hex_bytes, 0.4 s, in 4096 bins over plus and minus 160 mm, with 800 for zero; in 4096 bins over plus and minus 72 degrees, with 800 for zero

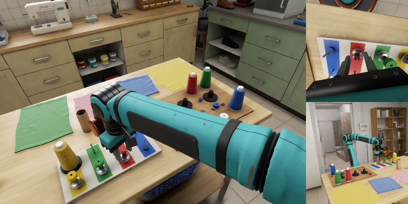R -130 526 385, 0 100 0, -63 0 -77, 40. Camera 579, -3 63 78, 100 6 0

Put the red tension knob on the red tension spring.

7DA7A56DC7FF8067C7A33
